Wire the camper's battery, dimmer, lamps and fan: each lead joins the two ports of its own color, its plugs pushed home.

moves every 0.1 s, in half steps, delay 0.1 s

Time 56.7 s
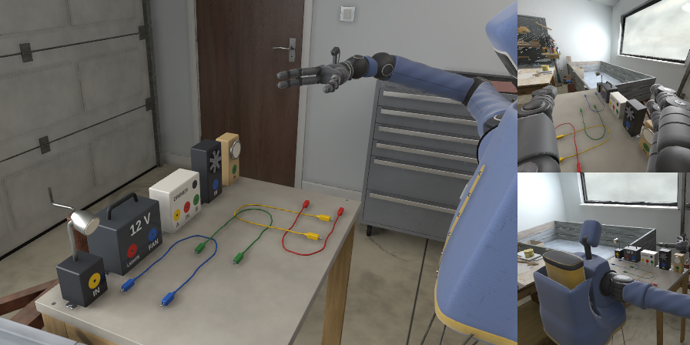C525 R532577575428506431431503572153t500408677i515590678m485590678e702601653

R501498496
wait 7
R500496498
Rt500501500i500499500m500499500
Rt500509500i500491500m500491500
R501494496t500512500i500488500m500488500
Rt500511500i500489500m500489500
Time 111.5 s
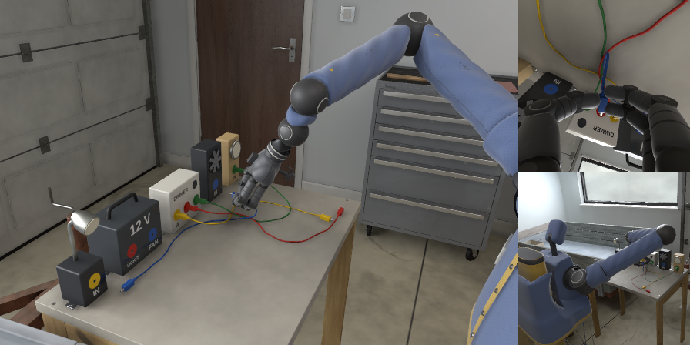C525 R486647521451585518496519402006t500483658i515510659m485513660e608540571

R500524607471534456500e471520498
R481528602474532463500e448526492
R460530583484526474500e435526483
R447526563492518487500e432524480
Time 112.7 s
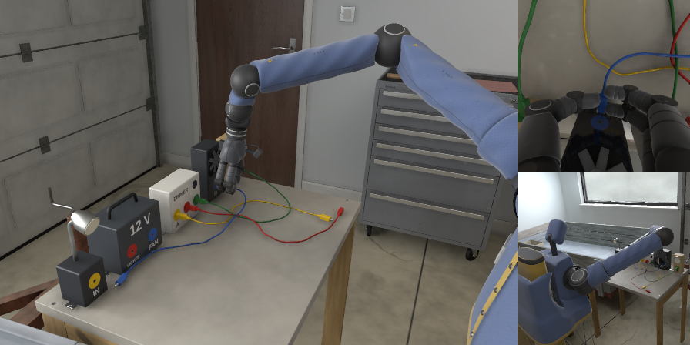C525 R476657554488599504467500406006t500483658i515510659m485513660e593547568

R482494505502512500500
R482494503
R488496502
R490496503500500500500
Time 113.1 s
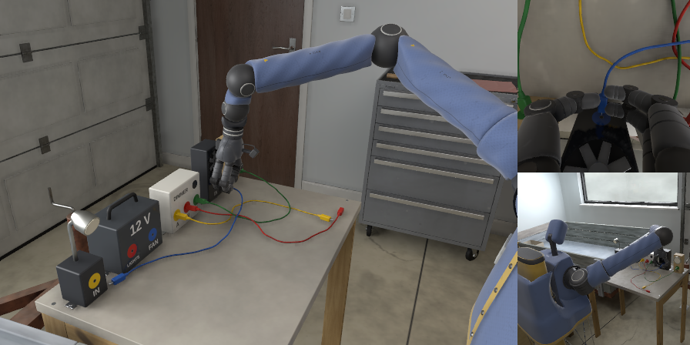C525 R473657555489599505462500407006t500483658i515510659m485513660e590547566

R488496504
R486496504
R484496504
R483496507
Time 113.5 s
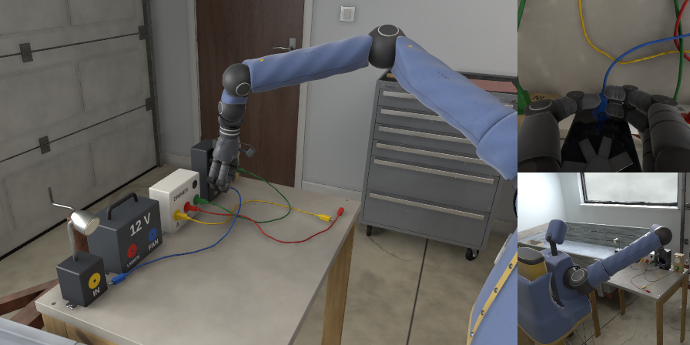C525 R471656556489599504462500407006t500484658i515510658m485513660e588547565

R481496509
R483496507
hold
R496494503
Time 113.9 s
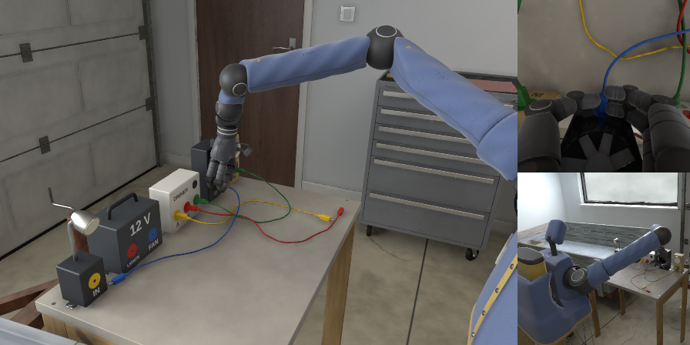C525 R469657556489599505462500407006t500484658i515510659m485513660e586548564

R502494500
Rt500521486i500484491m500481489
hold
R500494498
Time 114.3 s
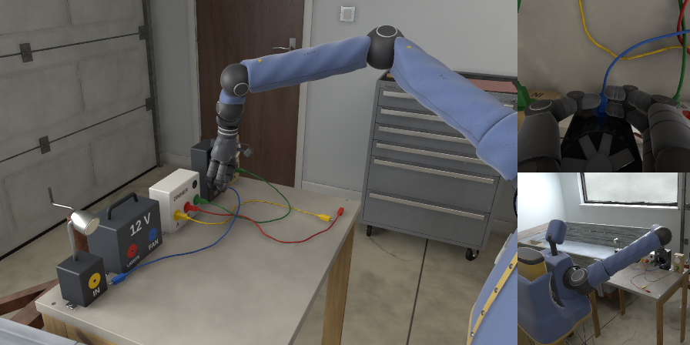C525 R470657556489599505462500407006t500484658i515510659m485513660e587548565

hold
Rt500520487i500485492
R502496498t500514491i500491495m500487493
Rt500502497i500503499m500499497
R504496497t500494501i500511501m500508499
Rt500492501i500513501m500509499
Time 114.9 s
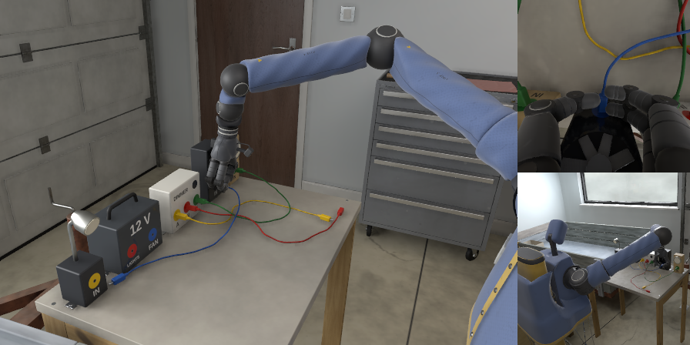C525 R470657556489599505462500407008t500483658i515511658m485515660e587548565

R502494498t500492501i500512502m500509500
Rt500496500i500505501m500504501
R503494495i500502500m500502500
R513478490t500493500i500507500m500507500e506490499
